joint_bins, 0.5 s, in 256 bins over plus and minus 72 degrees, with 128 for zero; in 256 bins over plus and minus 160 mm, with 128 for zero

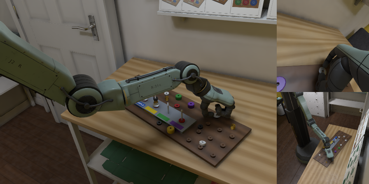R joints 13 30 60 -14 -55 25, 755 -176 818, 0 0 -100, 84 -54 0, 9, tips 23 35 128, 24 76 131, 8 52 79, -13 49 71. Torso joints 706. Base. Camera 142 -632 1473, 43 70 -57, 80 -58 -12

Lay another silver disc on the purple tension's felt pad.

128 125 142 130 118 124 0 128 129 128 129 127 128 128 129 128 128 129 126 128 128 128 128
